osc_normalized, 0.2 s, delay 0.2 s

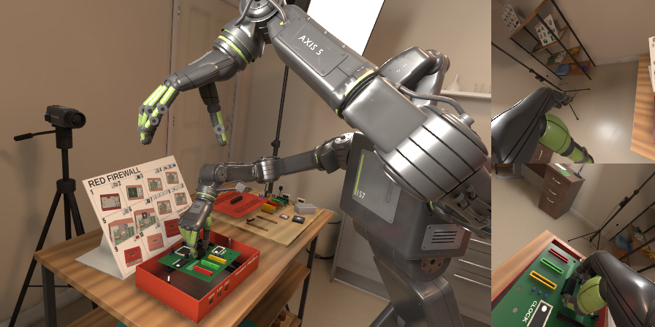R 505 -147 110, -10 9 -99, 65 76 0, 15, tips 15 26 124, 15 67 125, 7 45 63, -10 42 56, -22 41 51. L 578 120 478, 0 0 -100, -100 0 0, 96, tips 15 12 123, 21 -106 124, 4 -106 125, -13 -107 122, -28 -104 102. Base. Camera 610 605 568, -26 -93 -25, -97 24 11

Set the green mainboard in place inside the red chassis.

[0.003, 0.007, -0.004, -0.001, -0.001, -0.009, 1.00, 0.000, 0.000, 0.000, 0.000, 0.000, 0.000, 0.000, 0.000, 0.000, 0.000, 0.000, 0.000, 0.000, 0.000, 0.000, 0.000, 0.000, 0.000, 0.000, 0.000, 0.000, -1.00, 0.000, 0.000, 0.000, 0.000, 0.000, 0.000, 0.000, 0.000, 0.000, 0.000, 0.000, 0.000, 0.000, 0.000, 0.000, 0.000, 0.000, 0.000]
